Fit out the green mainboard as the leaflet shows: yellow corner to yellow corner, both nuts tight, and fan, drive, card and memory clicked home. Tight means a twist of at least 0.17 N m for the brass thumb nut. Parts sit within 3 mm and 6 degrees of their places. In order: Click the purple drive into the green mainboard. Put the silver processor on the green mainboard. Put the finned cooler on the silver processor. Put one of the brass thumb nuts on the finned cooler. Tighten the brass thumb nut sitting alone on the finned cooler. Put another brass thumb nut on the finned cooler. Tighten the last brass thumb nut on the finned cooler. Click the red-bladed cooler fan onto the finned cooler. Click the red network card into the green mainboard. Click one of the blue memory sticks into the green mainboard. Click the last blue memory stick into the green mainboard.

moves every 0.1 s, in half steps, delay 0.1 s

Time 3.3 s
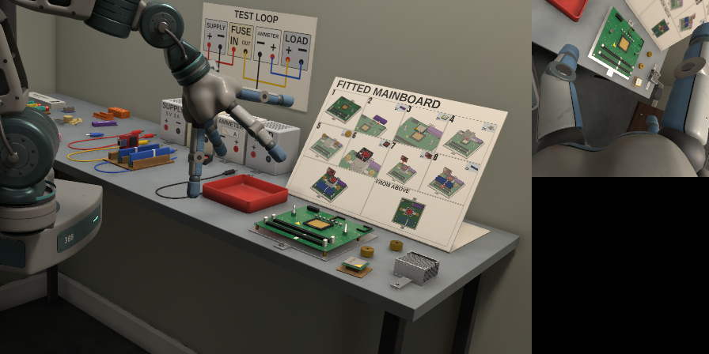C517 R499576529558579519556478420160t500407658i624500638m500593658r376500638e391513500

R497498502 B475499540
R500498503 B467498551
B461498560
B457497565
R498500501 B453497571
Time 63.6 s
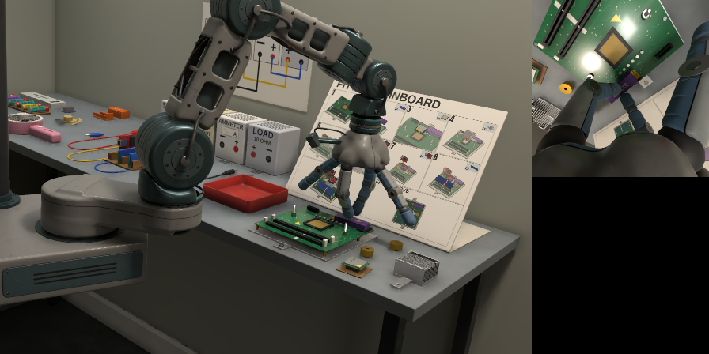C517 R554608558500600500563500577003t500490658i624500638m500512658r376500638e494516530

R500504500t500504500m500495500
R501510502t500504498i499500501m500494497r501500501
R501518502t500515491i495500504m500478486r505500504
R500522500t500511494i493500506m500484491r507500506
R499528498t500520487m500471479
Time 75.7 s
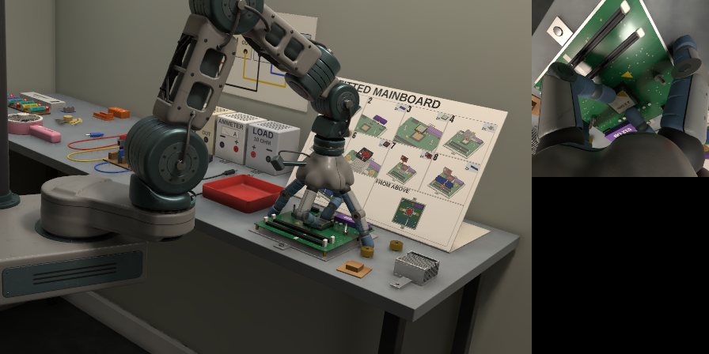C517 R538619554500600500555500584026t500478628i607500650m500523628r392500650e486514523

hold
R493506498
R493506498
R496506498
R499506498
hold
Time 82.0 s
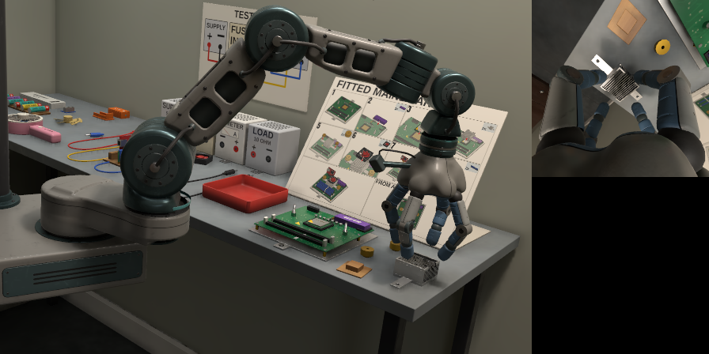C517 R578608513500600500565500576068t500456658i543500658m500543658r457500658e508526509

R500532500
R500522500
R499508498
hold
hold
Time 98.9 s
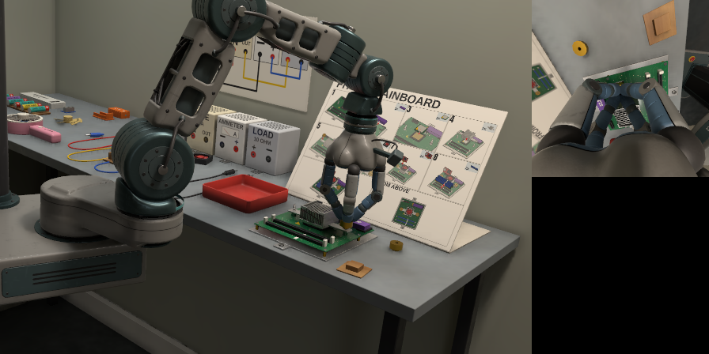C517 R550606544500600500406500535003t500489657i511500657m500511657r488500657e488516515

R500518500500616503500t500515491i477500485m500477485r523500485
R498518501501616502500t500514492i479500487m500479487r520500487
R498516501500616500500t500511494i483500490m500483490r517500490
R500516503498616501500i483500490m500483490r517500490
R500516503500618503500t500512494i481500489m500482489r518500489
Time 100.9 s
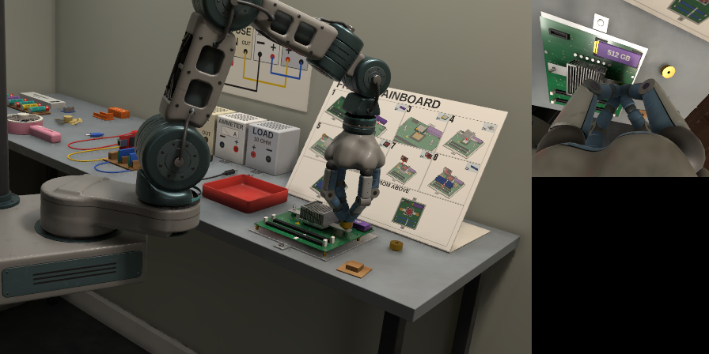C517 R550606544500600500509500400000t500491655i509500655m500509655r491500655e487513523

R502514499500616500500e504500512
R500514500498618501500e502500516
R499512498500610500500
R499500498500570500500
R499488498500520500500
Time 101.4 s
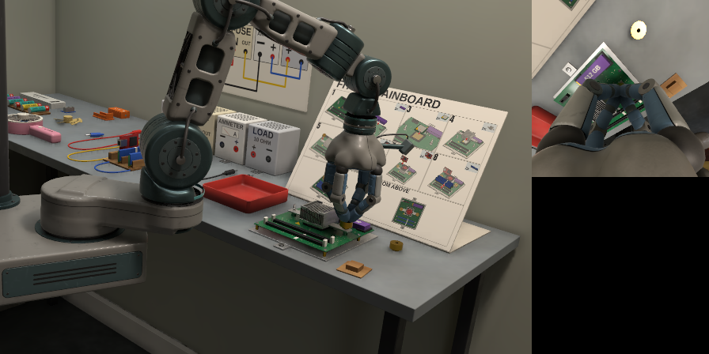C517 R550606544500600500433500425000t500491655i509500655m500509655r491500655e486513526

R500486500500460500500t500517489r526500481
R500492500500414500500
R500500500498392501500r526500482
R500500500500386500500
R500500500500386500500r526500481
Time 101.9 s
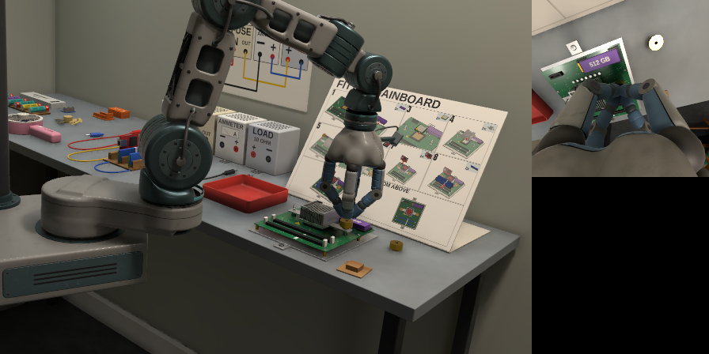C517 R550604544500600500499500400000t500491655i509500655m500509655r491500655e485513524

R500500500500386500500
R500500500500386500500t500515491i476500484m500476484r523500484e507504482
R500500500500386500500t500509495i485500491m500485491r515500491
R500500497500386500500t500503498i494500496m500494496r506500496
R501500502500386500500t500499501i500500499m500500499r499500500
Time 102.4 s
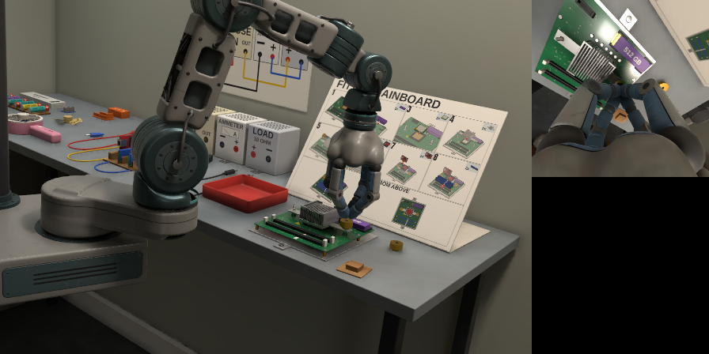C517 R550604544501600500591499458002t500490656i511500656m500510656r489500656e486513520

R498502501500386500500t500499500i500500499m500500499
R500502500500386500500
R502500499500386500500i498500499m500498499
R500500500498386501500r502500499
R500500500498386501500
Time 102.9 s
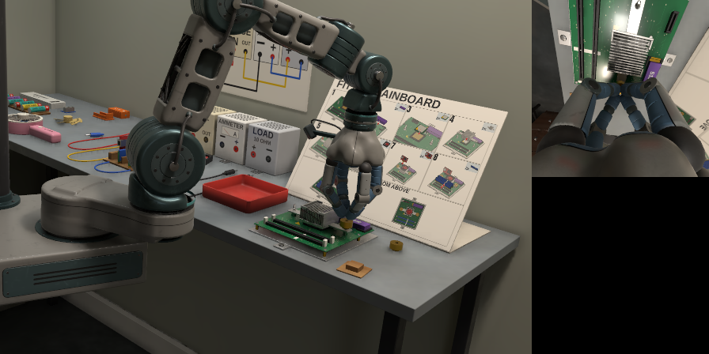C517 R550604544500600500582500557005t500488656i512500656m500512656r488500656e487514518

R500500500500386500500
R500500500500386500500i497500499m500497499
R500500500500386500500t500502500e503508488
R498500501500386500500
R499500498500386500500
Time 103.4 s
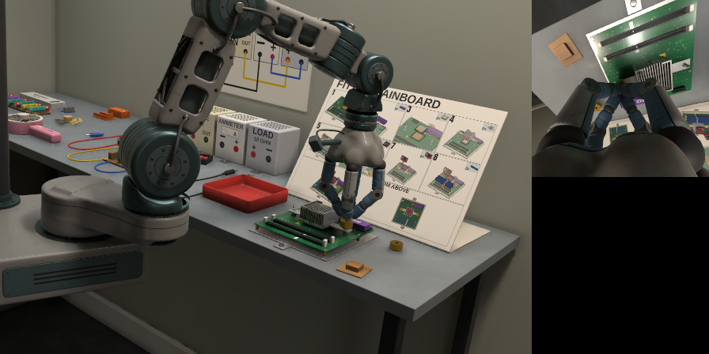C517 R550604544500600500502500600004t500488657i512500656m500512656r488500656e487515516

R500500500500386500500
R501500502500386500500
R500500500500386500500
R500500500500386500500r503500499
R500500500500386500500
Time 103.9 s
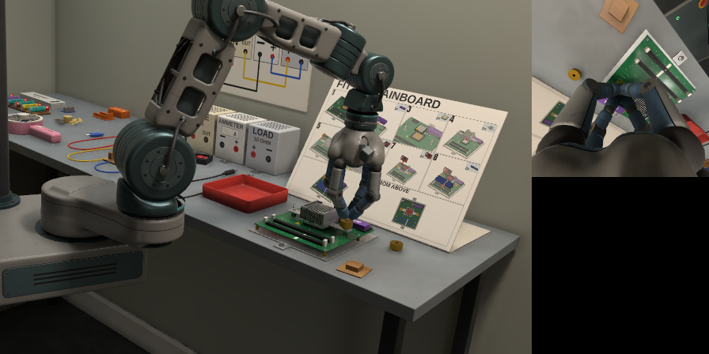C517 R550604544500600500415500552004t500488657i512500656m500512656r488500656e488516515

R500500500500394500500
R500500500500432500500
R500500500500474500500
R500500500t500502499m500497499
Ri496500499
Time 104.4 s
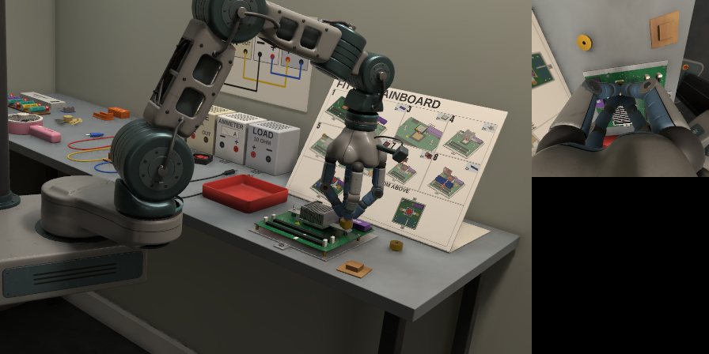C517 R550604544499600500400499504004t500488657i512500656m500512656r488500657e488517515

R500502500
R500514500
R500526500500508500500r503500499
R500520500500546500500
R500518500500588500500t500509496i487500493m500486493r514500493
R500518500500610500500t500516491i476500485m500476485r524500485e503504500
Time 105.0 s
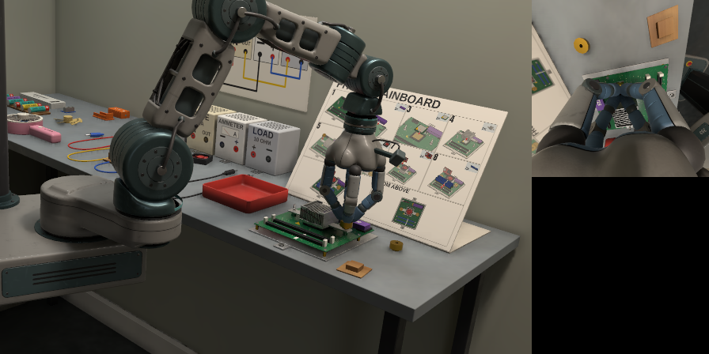C517 R550606544500600500403500526004t500489657i511500657m500512656r488500657e488516515

R500518500500616503500m500476485
R498516501501616502500t500513493i480500488m500480488r520500488
R498516501500616503500t500513492i479500487m500479487r520500487
R500516503500616503500t500514492i478500486m500478486r521500486
R500516503501616502500t500514491i477500485m500477485r522500485
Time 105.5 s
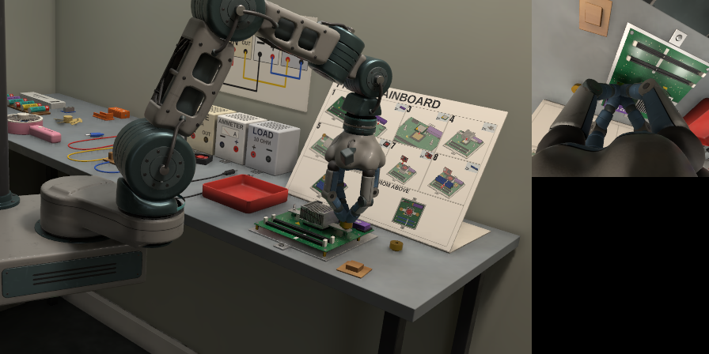C517 R550606544500600500473500596000t500490656i510500656m500510656r490500656e488516516

R500516503500614500500t500515491r523500485
R501516502500614500500
R501516502501616502500i475500484m500476484r524500484
R501516502501616502500t500516490i475500483m500475483r524500483e505502504
R501516502500616503500e506502505
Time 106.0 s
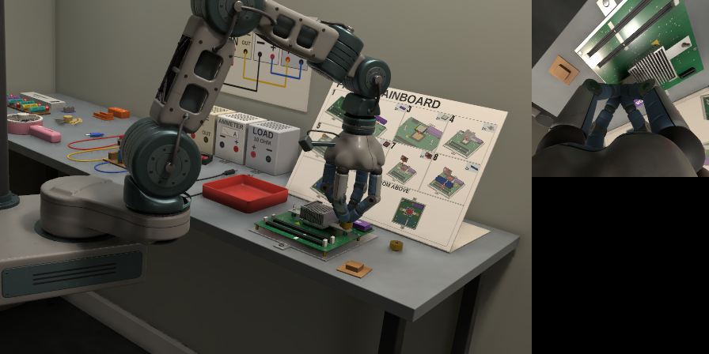C517 R549606544501600501569499572000t500491656i510500656m500509656r490500656e487515517

R501516502498616501500e506500508
R503516500500616500500
R503516500500616500500r525500483
R503516500501616502500i474500483
R503516500500616500500i474500482m500474482r525500482
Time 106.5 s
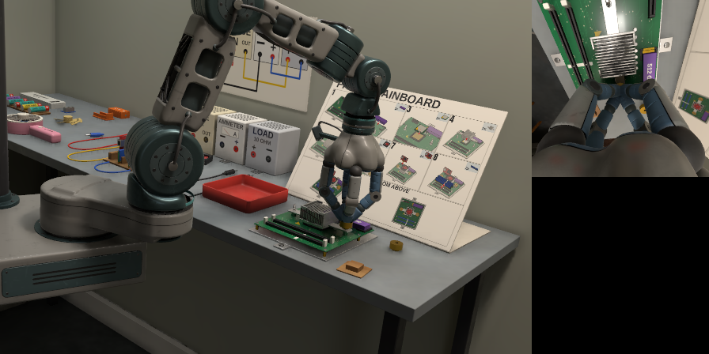C517 R549606544500600500597500477000t500491655i510500655m500509656r491500656e487514520

R502516499500616500500
R502516499500616500500
R502514499500616500500
R502514499500616500500t500517490
R502514499501616502500r526500482e504502509
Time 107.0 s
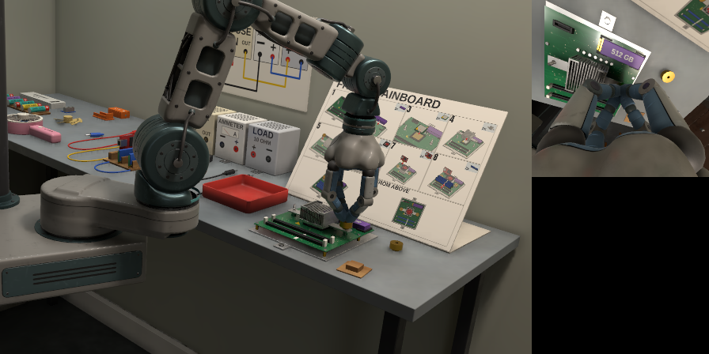C517 R550606544501600500529500404000t500491655i509500655m500509656r491500655e486513523

R502514499501616502500e506502508
R499514498498616501500e504500512
R499512498498610501500t500516490r525500483
R499500498500570500500i475500483m500475483
R499488498500520500500
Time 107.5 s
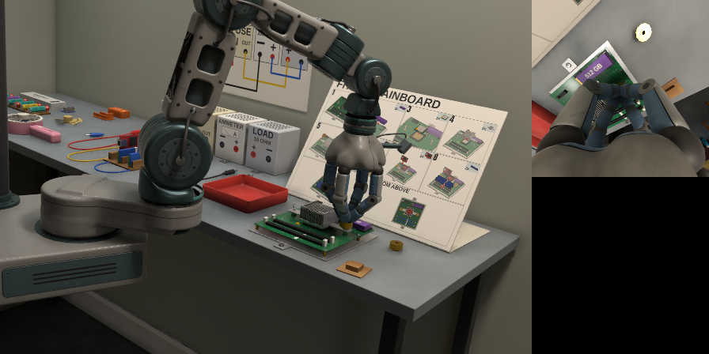C517 R550606544500600500436500423000t500491656i509500656m500509656r491500655e486513525

R500486500500460500500
R500492500500412500500
R500500500498390501500
R500500500500386500500
R500500500500386500500
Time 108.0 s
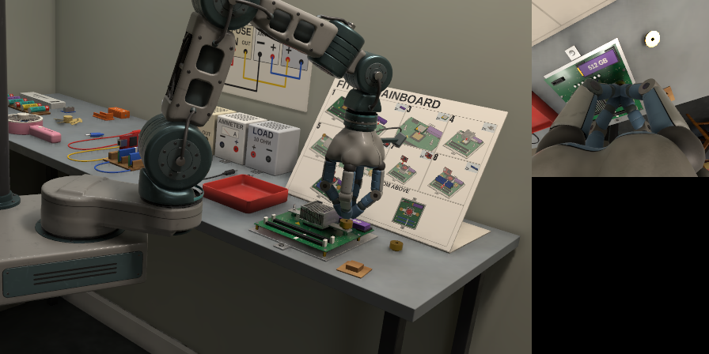C517 R550604544500600499489499401000t500491656i510500656m500509656r491500656e486513523

R502500499500386500500
R500500500500386500500t500514492i478500486m500478486r521500486e504504482
R500500500500386500500t500507496i487500492m500487492r513500492
R499500498500386500500t500501499i496500498m500496498r503500498
R498502501500386500500t500499500i500500499m500500499r500500499
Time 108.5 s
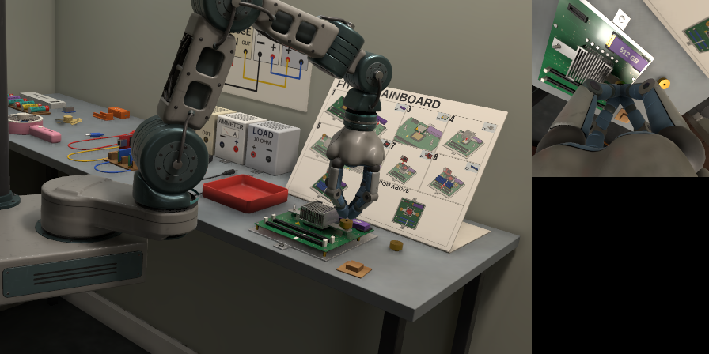C517 R550604544501600500580499440001t500490656i510500656m500510656r490500656e486513520

R500502500500386500500r500500499
R502500499500386500500m500499499r501500499
R501500502500386500500i498500499
R500500500500386500500m500498499
R500500500498386501500r502500499
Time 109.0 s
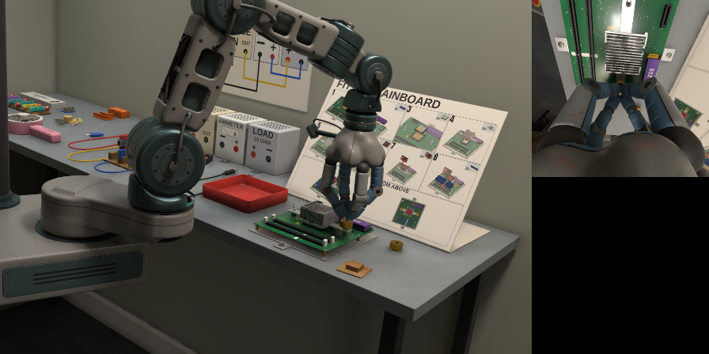C517 R550604544501600500592499539004t500488656i512500656m500512656r488500656e487514518

R500500500498386501500i497500499
R500500500500386500500r503500499
R499500498500386500500e503508488
R500500500500386500500
R500500500500386500500
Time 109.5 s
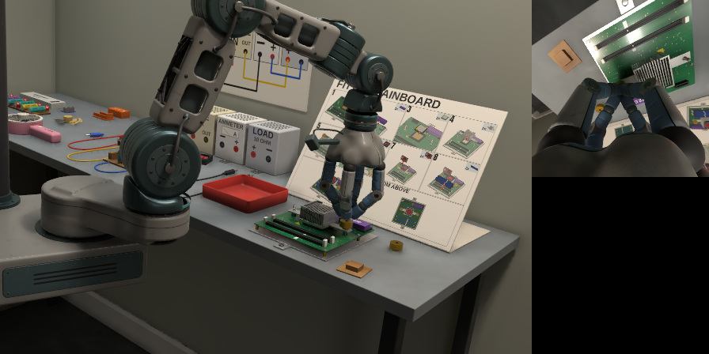C517 R550604544500600500512500599004t500488656i512500656m500512656r488500656e487516516

R501500502500386500500i497500499
R500500500500386500500m500497499
R500500500500386500500
R498500501500386500500r503500499
R500500500500386500500
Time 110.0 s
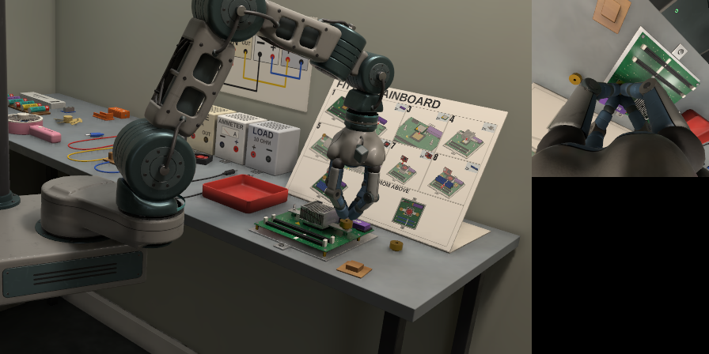C517 R550604544500600500421500561004t500488656i512500657m500512656r488500656e488516515

R499500498500394500500i496500499
R500500500500432500500
hold
hold
Ri497500498
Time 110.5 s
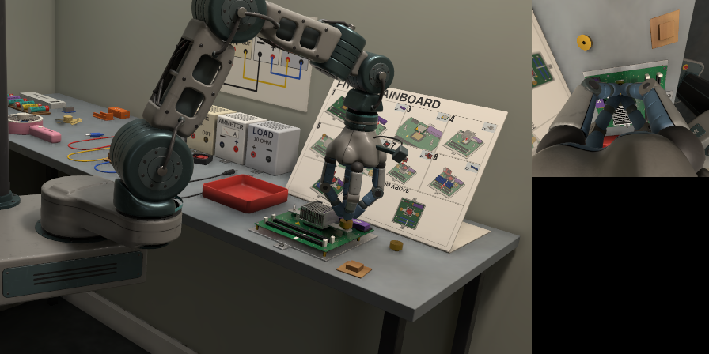C517 R550604544499600500400499504004t500488656i511500657m500512656r488500656e488517515

R500502500500500500500
R500516500
R500526500500508500500
R500520500500546500500
R500518500500588500500t500509495i485500492m500486492r515500492
R500518500500610500500t500505498i491500496m500491496r509500496e503504500
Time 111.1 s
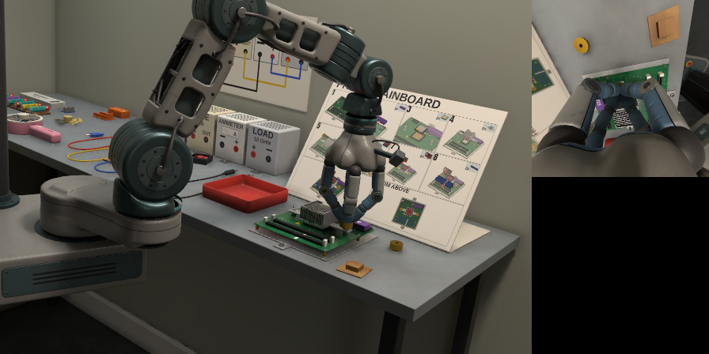C517 R550606544500600500403500525004t500488656i511500656m500512656r488500656e488516515

R500516500500616500500t500504499i494500498m500494498r506500498
R499516498500616503500
R500516500500616503500
R500516500500616503500t500504499i493500497m500493497r507500497
R500516500501616502500t500505498i492500496m500492496r508500496
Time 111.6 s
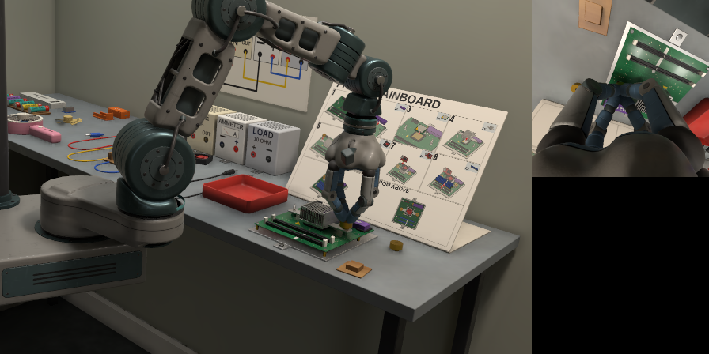C517 R550606544501600500472500596002t500490656i511500656m500510656r489500656e488516516

R500516500501616502500t500506497i491500495m500491495r509500495
R498518501498616501500i490500494m500489494r510500494
R498516501500616503500t500507497i488500494m500488494r511500494e505502504
R498516501501616502500t500508496i487500493m500487493r513500493
R498516501501614502500i486500492m500486492r514500492
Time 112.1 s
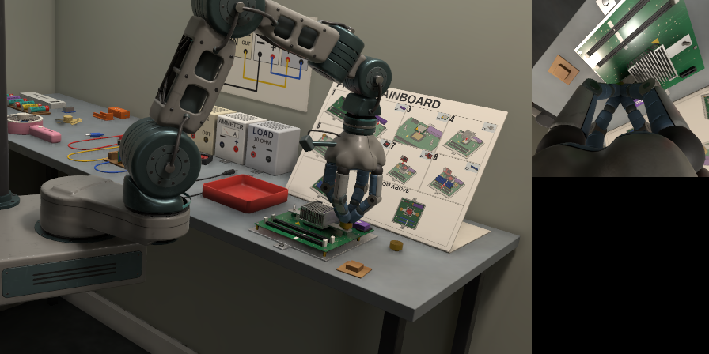C517 R550606544501600501577499564001t500490656i510500656m500510656r490500656e488515517

R501516502498616501500t500509495i485500491m500485491
R501516502498616501500t500510495i484500491m500484491r516500491
R501516502500616500500t500511494i483500490m500483490r517500490
R501516502502614499500i482500489m500482489r518500489
R501516502500616500500t500512493i481500488m500481488r519500488
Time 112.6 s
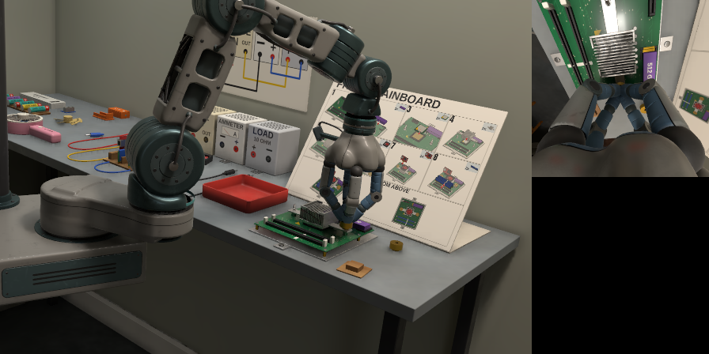C517 R550606544501600500597499476001t500490656i510500656m500510656r490500656e487514520

R501516502501616502500t500513493i480500488m500480488r520500488e505500506
R501516502501616502500i479500487m500479487r521500487e504500505
R501516502500614500500t500514492i478500486m500478486r522500486e502500509
R501516502500616500500i477500485m500477485r523500485
R501514502500616500500t500515491i476500484m500476484r524500484
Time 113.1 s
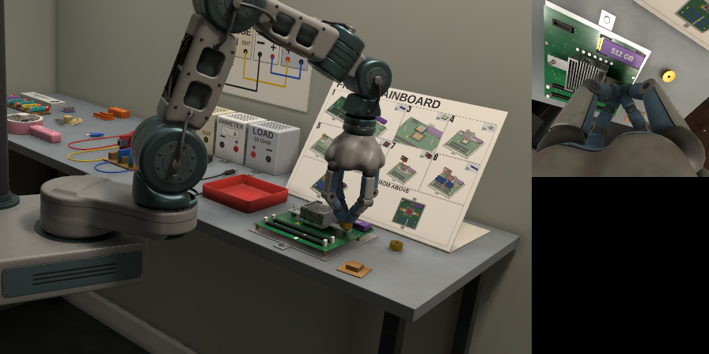C517 R550606544500600500529500404000t500491656i510500656m500510656r490500656e487513522

R501514502500616500500t500516490i475500483m500475483r525500483
R501514502498616501500
R500512500500608500500t500517489i473500481m500473481r526500481
R500500500500570500500t500518489r527500481
R500488500500520500500
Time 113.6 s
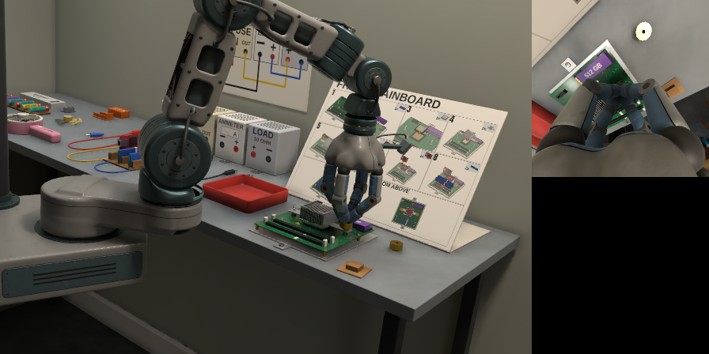C517 R550606544500600500436500423000t500491655i509500655m500509655r490500655e486513525

R502486499500460500500i472500480m500472480r528500480
R500492500500412500500e504500482
R500500500500390500500r527500481
R500500500500386500500m500473481
R501500502500386500500i473500481
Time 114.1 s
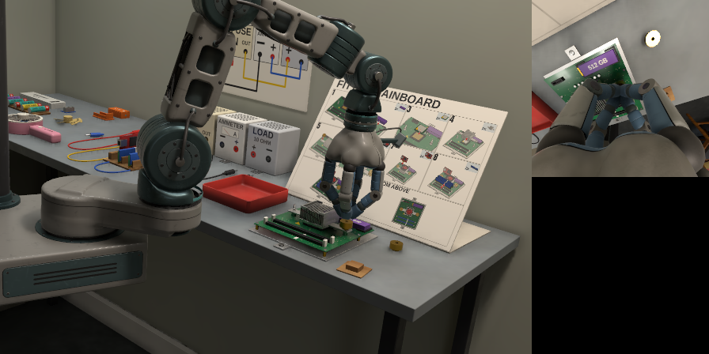C517 R550604544500600500489500401000t500491655i509500655m500509655r491500655e486513522

R500500500500386500500
R500500500500386500500t500513493i480500487m500480487r520500487
R500500500500386500500t500506496i489500493m500489493r511500493
R500500500500386500500t500500499i498500499m500498499r502500499
R500500500500386500500t500499501i500500499m500500499r500500499
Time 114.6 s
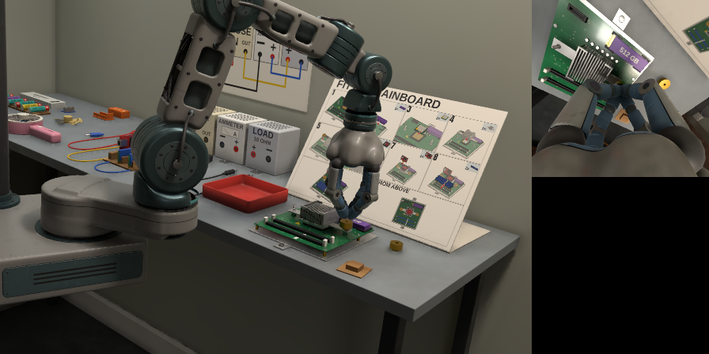C517 R550604544500600500580499440001t500490656i510500656m500510656r490500656e486513520

R500500500500386500500i499500499m500499499r500500499e503506485
R500502500500386500500
R499502498500386500500t500501499m500498499r502500499
R501500502500386500500
R501500502500386500500
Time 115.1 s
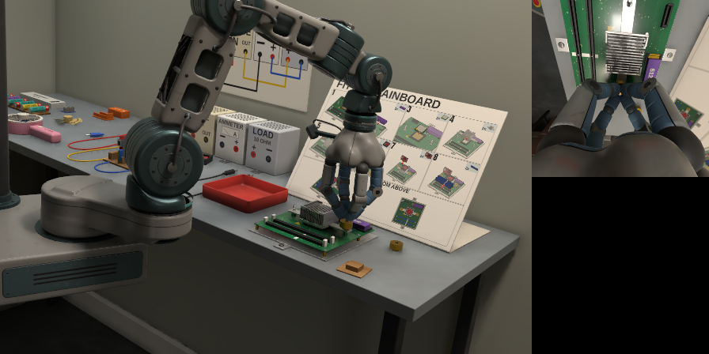C517 R550605544501600500592499539004t500488657i512500656m500512656r488500656e487514517

R499500498498386501500
R499500498498386501500
R500500500500386500500m500497499
R500500500500386500500
R500500500500386500500
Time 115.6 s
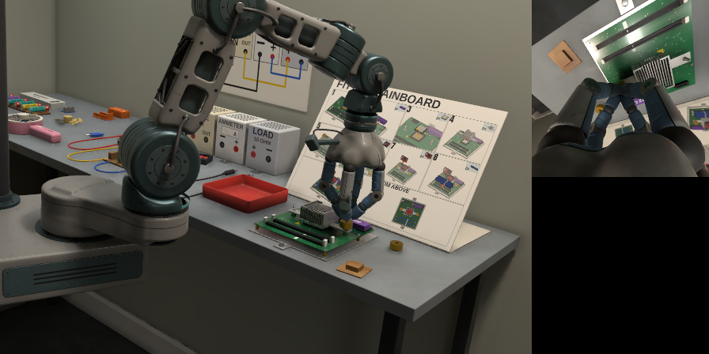C517 R550605544500600500513500599004t500488656i512500656m500512656r488500656e487515516

R501500502500386500500t500502500
R500500500500386500500
R500500500500386500500e501508492
R500500500500386500500t500502499i497500499r503500499
R500500500500386500500m500497499
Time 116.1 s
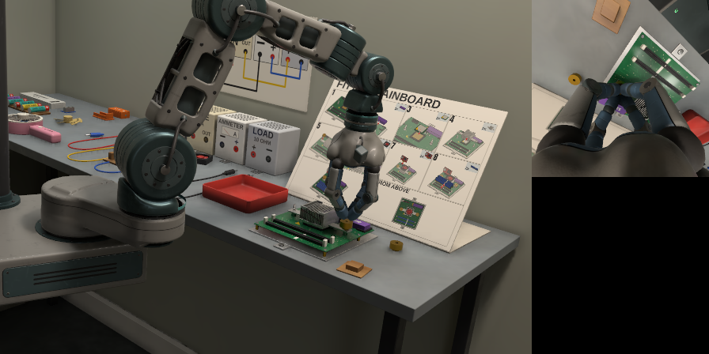C517 R550604544500600500421500561004t500489657i512500656m500512656r488500656e488517515

R500500500500394500500
R500500500500432500500
hold
R498500501502496499500r503500499
R500500500
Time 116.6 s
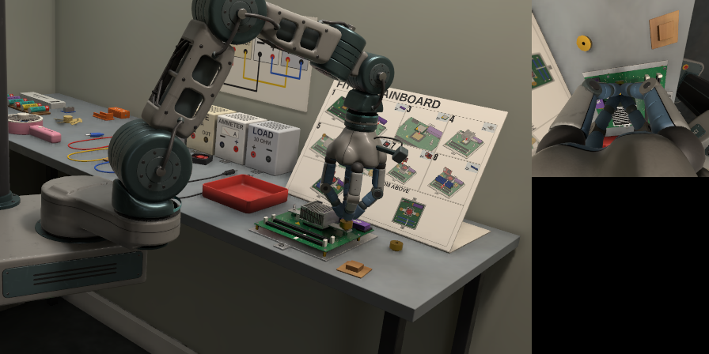C517 R550605544500600500400500504004t500489657i512500656m500512657r488500656e488517514

R500500500500500500500
hold
R500502500
R499514498i496500499r504500499
R500526500500508500500
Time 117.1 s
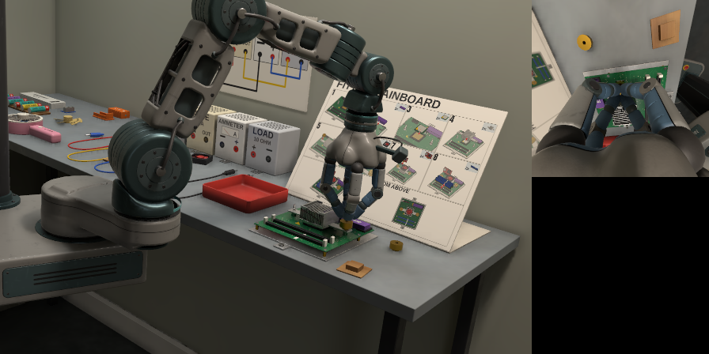C517 R550605544500600500400500504004t500489657i512500656m500512657r488500657e488517514

R500520500500546500500
R500518500500588500500t500504498i493500497m500493497r506500497
R501518502500610503500
R501518502500616503500
R501518502498616501500e504504502
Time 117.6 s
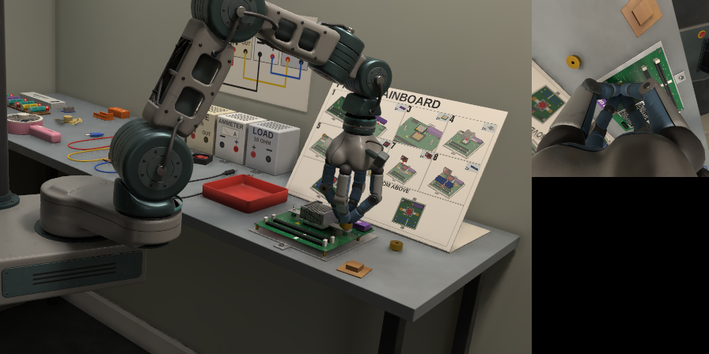C517 R550606544500600501421500562003t500489656i512500657m500511657r489500656e488516515

R500518500500616500500
R500518500500616500500
R501518502498616501500
R503518500498616501500
R502516499501616502500
